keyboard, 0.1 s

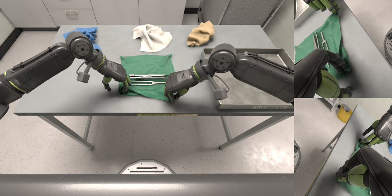R 102 469 287, 0 100 1, -100 0 1, 0, tips 14 43 125, 22 48 125, 6 50 127, -10 43 56, -22 42 51. L -128 485 346, -17 99 -1, -98 -17 -9, 41, tips 15 -19 124, 24 -75 125, 6 -74 126, -10 -41 66, -21 -39 59. Base. Head 0 58. Camera 1325, 0 85 53, 100 0 0

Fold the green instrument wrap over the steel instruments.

L> a1 s5 x1
